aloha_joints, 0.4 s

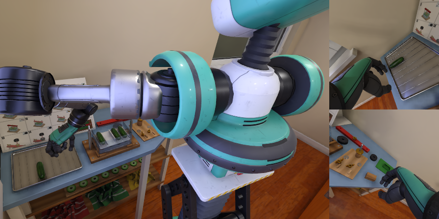R joints 79 52 -110 114 -149 52 -103, 448 -137 153, 0 0 -100, 98 18 0, 18, tips 15 30 125, 24 63 125, 6 63 126, -10 40 66, -21 39 60. L joints 85 74 -121 105 55 -86 143, 336 472 124, -5 -1 -100, 20 -98 0, 38, tips 15 -20 125, 24 -73 126, 6 -73 125, -10 -40 66, -21 -39 59. Torso joints 426. Base. Camera -304 408 718, 74 -43 -52, -42 -90 15
[1.490, 1.300, -2.113, 1.829, 0.957, -1.505, 2.492, 0.39, 0.015, -0.020, 0.125, 0.024, -0.073, 0.126, 0.006, -0.073, 0.125, -0.010, -0.040, 0.066, -0.021, -0.039, 0.059, 1.384, 0.915, -1.919, 1.998, -2.593, 0.911, -1.795, 0.19, 0.015, 0.030, 0.125, 0.024, 0.063, 0.125, 0.006, 0.063, 0.126, -0.010, 0.040, 0.066, -0.021, 0.039, 0.060, 0.426, 0.000, 0.000, 0.000]

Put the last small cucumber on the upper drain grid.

[1.405, 1.325, -2.111, 1.630, 0.900, -1.297, 2.396, 0.39, 0.015, -0.020, 0.125, 0.024, -0.073, 0.126, 0.006, -0.073, 0.125, -0.010, -0.041, 0.065, -0.022, -0.039, 0.058, 1.385, 0.915, -1.919, 1.995, -2.591, 0.909, -1.797, 0.19, 0.015, 0.030, 0.125, 0.024, 0.063, 0.125, 0.006, 0.064, 0.125, -0.010, 0.040, 0.066, -0.021, 0.039, 0.060, 0.426, 0.000, 0.000, 0.000]
